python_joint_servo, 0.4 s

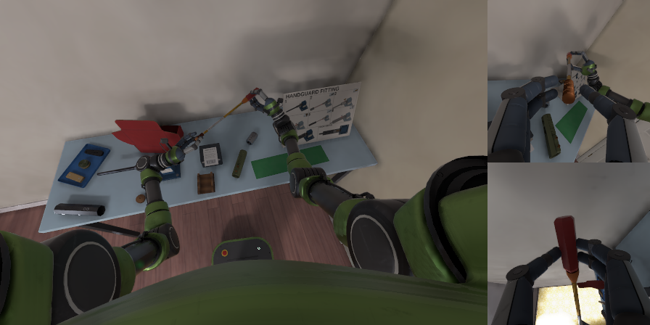R joints 6 28 46 143 -69 46, 785 -136 337, 78 62 -3, -2 -3 -100, 19, tips 0 -18 144, 12 17 146, -12 18 146. L joints 17 8 77 109 -106 22, 580 137 321, 62 -78 3, -69 -53 49, 32, tips 0 25 145, 12 -24 146, -12 -24 146. Torso joints 835. Base. Camera 100 -8 961, 46 -6 -88, -12 -99 0
right.servo_j([0.108, 0.490, 0.807, 2.501, -1.200, 0.811])
right.gripper.move(0.019)
right.move_thumb(0.000, -0.018, 0.144)
right.move_index(0.012, 0.017, 0.146)
right.move_middle(-0.012, 0.018, 0.146)
left.servo_j([0.304, 0.137, 1.337, 1.908, -1.855, 0.385])
left.gripper.move(0.032)
left.move_thumb(0.000, 0.025, 0.145)
left.move_index(0.012, -0.024, 0.146)
left.move_middle(-0.012, -0.024, 0.146)
torso.move(0.835)
base.move(0.000, 0.000, 0.000)

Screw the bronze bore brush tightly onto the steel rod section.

right.servo_j([0.107, 0.488, 0.810, 2.505, -1.196, 0.816])
right.gripper.move(0.004)
right.move_thumb(0.000, 0.008, 0.133)
right.move_index(0.012, -0.005, 0.136)
right.move_middle(-0.012, -0.009, 0.132)
left.servo_j([0.250, 0.026, 1.361, 2.352, -1.463, 1.060])
